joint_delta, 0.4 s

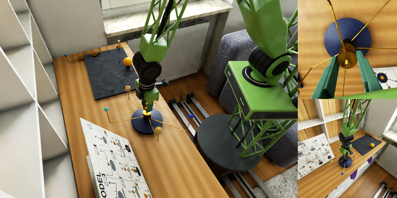R joints -18 35 128 -1 18 -14, 645 185 113, 0 -1 -100, -53 85 0, 37. Torso joints 636. Base. Camera 653 728 786, -2 -66 -75, -100 2 1

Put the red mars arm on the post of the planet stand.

R500530507497463503463 B500500500
